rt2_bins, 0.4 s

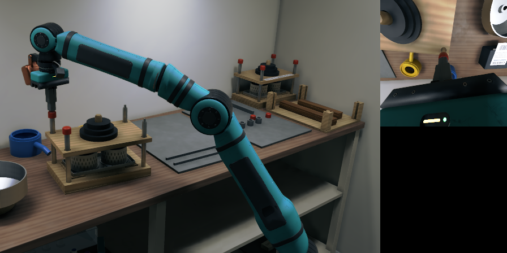R 520 713 233, 0 0 -100, -45 89 0, 0. Base. Camera -971 903 749, 85 -39 -36, -40 -92 6

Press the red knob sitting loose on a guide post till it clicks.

0 128 129 123 128 128 128 255 128 128 128
